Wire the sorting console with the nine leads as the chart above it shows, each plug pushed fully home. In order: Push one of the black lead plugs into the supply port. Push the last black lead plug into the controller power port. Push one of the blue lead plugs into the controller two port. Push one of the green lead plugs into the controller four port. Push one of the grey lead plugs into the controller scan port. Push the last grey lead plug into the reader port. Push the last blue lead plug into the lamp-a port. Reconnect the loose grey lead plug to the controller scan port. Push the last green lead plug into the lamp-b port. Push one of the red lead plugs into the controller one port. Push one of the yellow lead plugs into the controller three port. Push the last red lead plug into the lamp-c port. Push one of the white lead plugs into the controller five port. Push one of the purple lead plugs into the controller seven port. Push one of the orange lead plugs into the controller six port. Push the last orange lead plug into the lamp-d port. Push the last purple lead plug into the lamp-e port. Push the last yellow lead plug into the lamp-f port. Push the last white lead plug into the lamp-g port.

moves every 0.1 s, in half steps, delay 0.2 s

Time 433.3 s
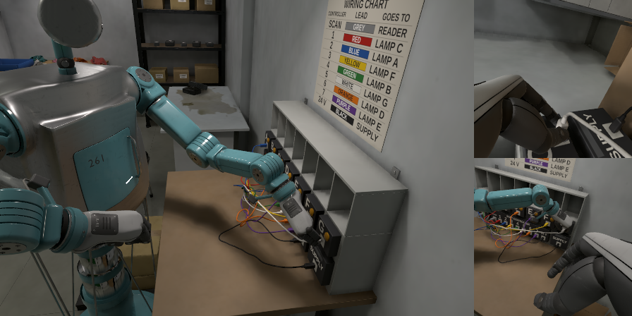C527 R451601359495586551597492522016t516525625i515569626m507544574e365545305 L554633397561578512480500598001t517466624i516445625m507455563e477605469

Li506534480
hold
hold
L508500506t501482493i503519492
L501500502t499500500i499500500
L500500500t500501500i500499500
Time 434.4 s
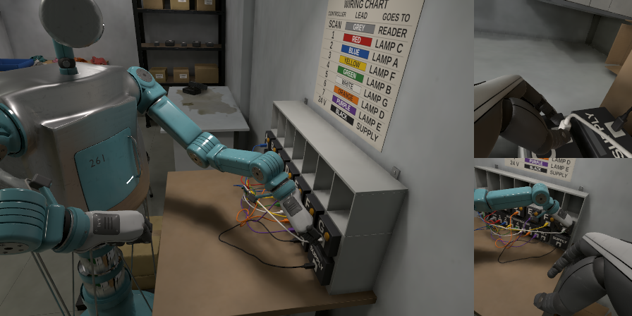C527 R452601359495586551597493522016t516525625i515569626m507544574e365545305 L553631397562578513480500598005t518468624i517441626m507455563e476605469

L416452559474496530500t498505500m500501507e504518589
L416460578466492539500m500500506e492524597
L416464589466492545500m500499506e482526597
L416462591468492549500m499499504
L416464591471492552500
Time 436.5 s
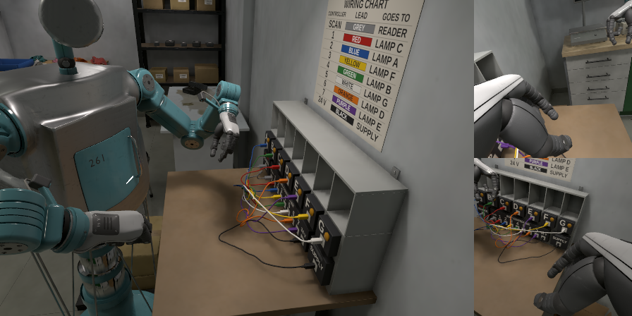C527 R451601359495586551597493522016t516525625i515569626m507544574e365545305 L488601452462586466444508582017t516475624i515431625m506457574e460615523

L500514563511516465500e470486554
L501518578512522454500e453480573
L498522589516524448500e437488565
L498524595518526446500
L499526597517526444500
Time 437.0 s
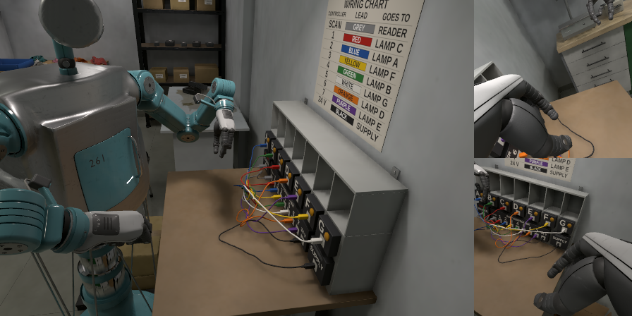C527 R452601359495586551597493522016t516525625i515569626m507544574e365545305 L489605466485596477458515590017t516475624i515431625m506457574e453613533

L499528597517526444500
L499528599519526443500
L500528601519526443500
L500530601519526443500e411528475
L502534601518524446500e420526468
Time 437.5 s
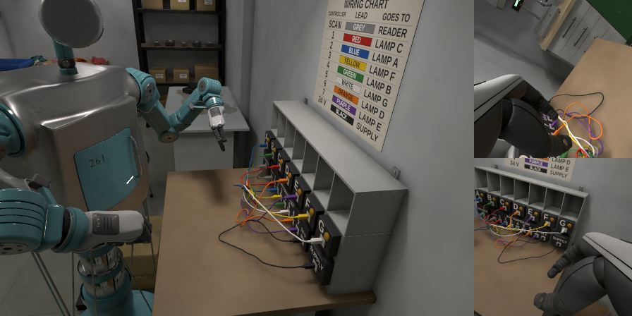C527 R451601359495586551597492522016t516525625i515569626m507544574e365545305 L490611493531594490489514598017t516475624i515431625m506457574e430616539

L511540602516520453500e437518470
L523546606512512460500e461510479
L537554606508502474500e488504489
L549560602504494486500
L554562600501492491500
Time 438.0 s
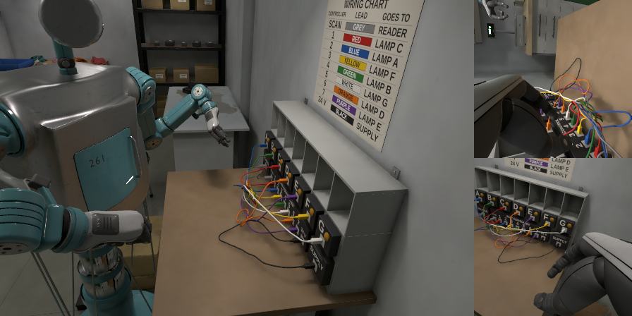C527 R451601359495586551597492522016t516525625i515569626m507544574e365545305 L493619517565576493509502600017t516475624i515431625m506457574e412622533

L556562599499490492500
L554562598500490494500
L556564593500490494500
L564572572500492494500
L573576541501492496500
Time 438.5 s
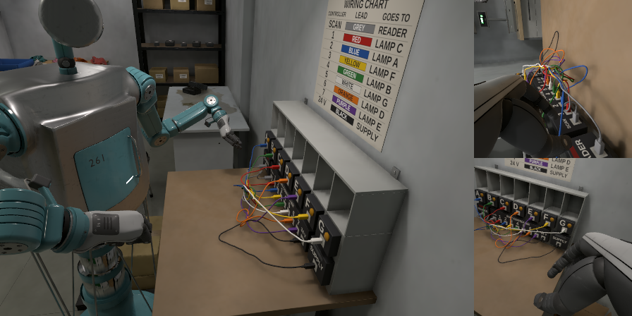C527 R451601359495586551597493522016t516525625i515569626m507544574e365545305 L507634544573568497504500600017t516475624i515431625m506457574e419620536

L573570492
L569558454
L558546439
L546538447
L530534469
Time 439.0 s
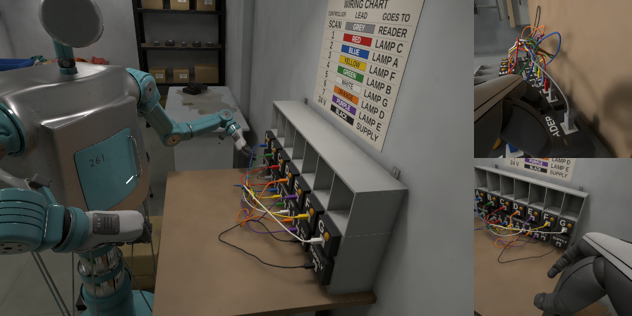C527 R452601359495586551597493522016t516525625i515569626m507544574e365545305 L524651551575566500499500600017t516475624i515431625m506457574e433619536

L519530487
L510518499
hold
hold
L499500498
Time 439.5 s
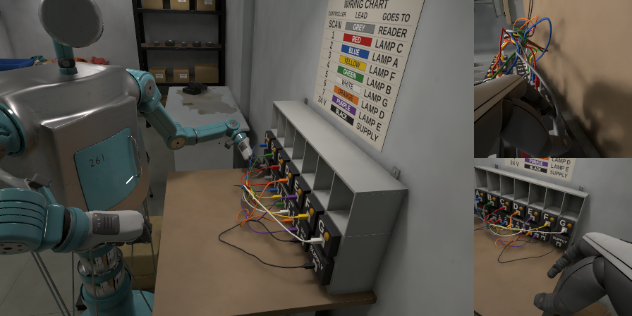C527 R452601359495586551597493522016t516525625i515569626m507544574e365545305 L532659544575566501499500600017t516475624i515431625m506457574e439620531

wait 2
Lt500497500i500502500
L499500498t500495500i500504500
hold
Lt500496500i500504500
Lt499496500i500504500
L502500499t499496500i500504500
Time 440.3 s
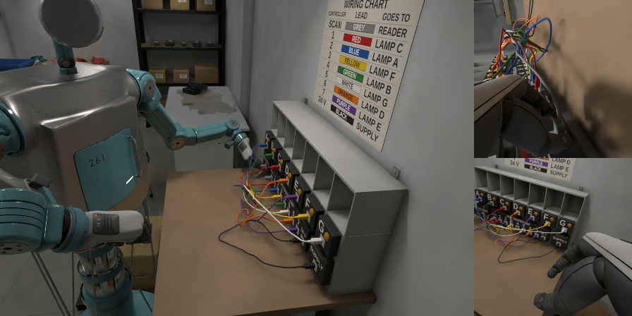C527 R451601359495586551597493522016t516525625i515569626m507544574e365545305 L532659543575566501499500600011t516471624i515434625m506457574e439620531

L505500503t499496500i500504500
L508498504t500501500i500504500
L510498505t501494498i501506498
L512498504t502481493i503519493m500500497
L513498506t503469486i505529486
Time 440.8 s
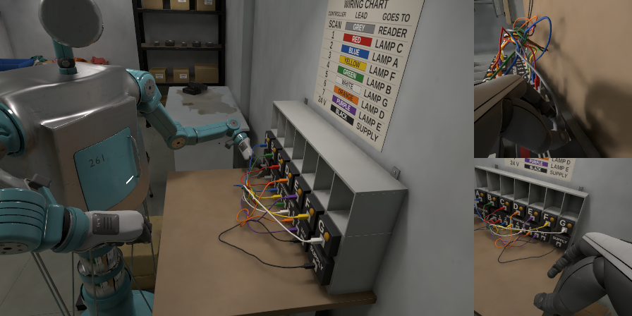C527 R451601359495586551597493522016t516525625i515569626m507544574e365545305 L532659544575566501499500600006t515468625i515437626m506457574e439620532

L511498507t503467484i506533483m500500497
L510498505t502469485m500500497
Lt502470486m500500497
Li505533483m500500497
Lm500500497
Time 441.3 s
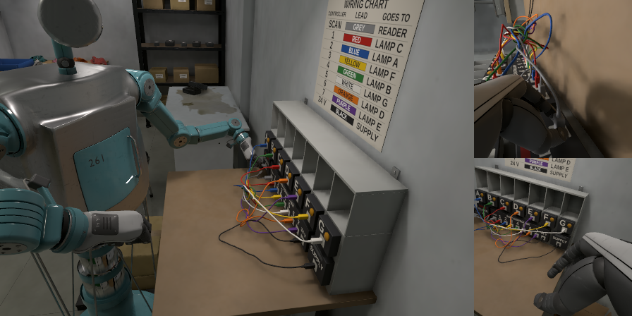C527 R451601359495586551597492522016t516525625i515569626m507544574e365545305 L534659544575566500499500600002t517464623i517438625m506456570e441619532

hold
Lm500500497
hold
Lt501484494i502518493m500500499
L505500503t500499500i500501500m500500502
L504500501t500501500i500499500m500500502
L502500499t500502500i501499500
Lt500502500i501499500
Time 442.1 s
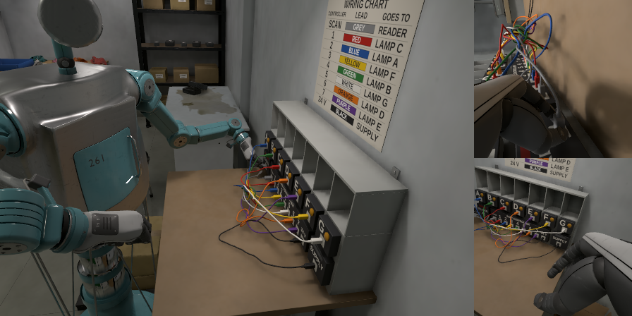C527 R451601359495586551597492522016t516525625i515569626m507544574e365545305 L534659544575566500499500600003t517465623i516437625m506456566e441619532

Lt499503500i500498500
L492490501t499510500i500493499m500500502
L482474502t498512501i499494500m500500505
L464466518t499508501i499497500m500500506
L448468547t499503500
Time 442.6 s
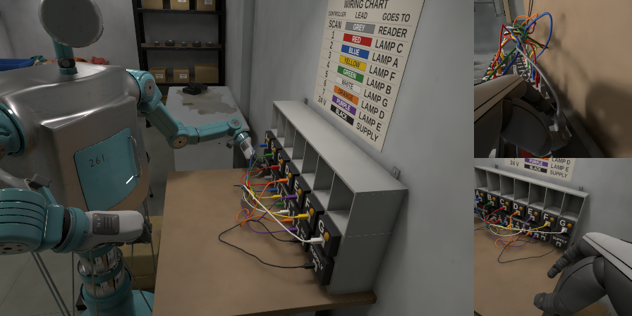C527 R452601359495586551597493522016t516525625i515569626m507544574e365545305 L534658544575566501499500600010t517470624i516433625m506456567e440619532

L432464561
L420450556t500499500m500500501e446494522
L411440536501500502500m500500501
L404436511500502506500
L403440492499504509500
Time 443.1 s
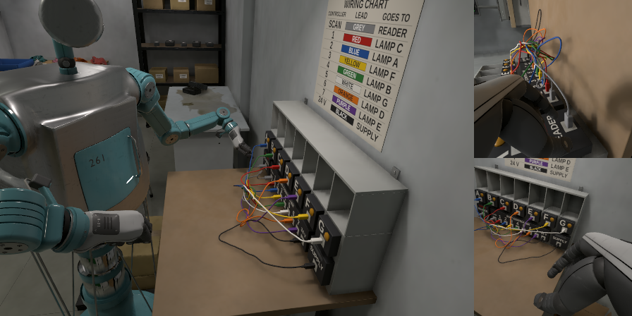C527 R452601359495586551597493522016t516525625i515569626m507544574e365545305 L521649553575566501499500600019t515477624i516430625m506457573e429618537

L408444484499504511500
L420454480499502511500
L433462482499502509500e443486506
L447470486498504507500e447478513
L461478490
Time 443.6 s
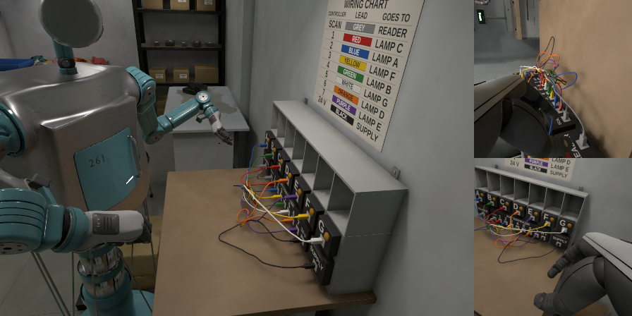C527 R451601359495586551597493522016t516525625i515569626m507544574e365545305 L494633554570571500500499600018t515477624i516430625m506457574e411618538

L477486495499502503500
L492494496
hold
hold
hold
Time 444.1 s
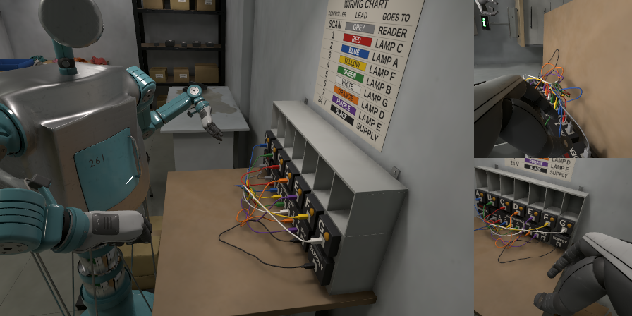C527 R451601359495586551597493522016t516525625i515569626m507544574e365545305 L485628551568574499502500600018t515477624i516430625m506457574e403614539

hold
hold
hold
hold
hold
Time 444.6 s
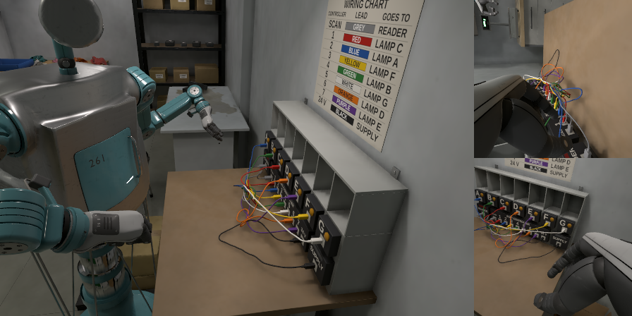C527 R451601359495586551597493522016t516525625i515569626m507544574e365545305 L485628551568574498502500600018t515477624i516430625m506457574e403615539

hold
hold
hold
hold
hold
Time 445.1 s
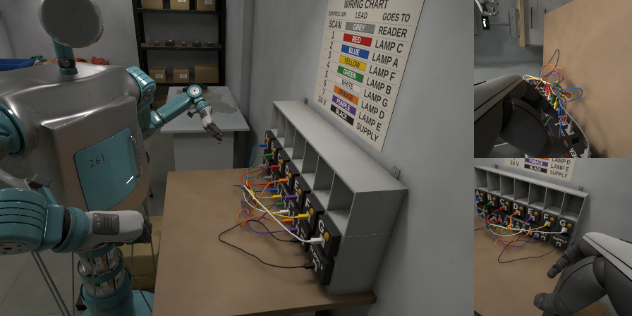C527 R451601359495586551597493522016t516525625i515569626m507544574e365545305 L485628551568574498502500600018t515477624i516430625m506457574e403615539

done
